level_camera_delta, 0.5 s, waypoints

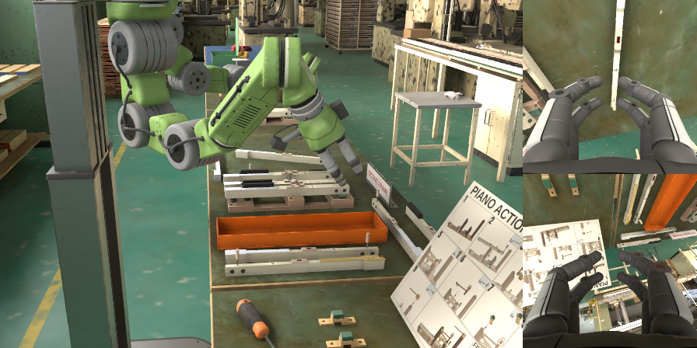R 158 324 930, 50 82 29, -17 -24 96, 22, tips 18 -19 146, 18 19 146, -18 19 146, -18 -19 146. L 167 521 1881, 0 100 -1, 27 1 96, 21, tips 19 18 147, 18 -18 146, -18 -19 147, -18 19 147. Base. Camera 634, 0 34 94, 100 0 0

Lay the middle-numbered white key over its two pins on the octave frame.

R500500500500500500499t500500500i500500500m500500500r500500500 L501533513501501499499t500500500i500500500m500500500r500500500 B500500500
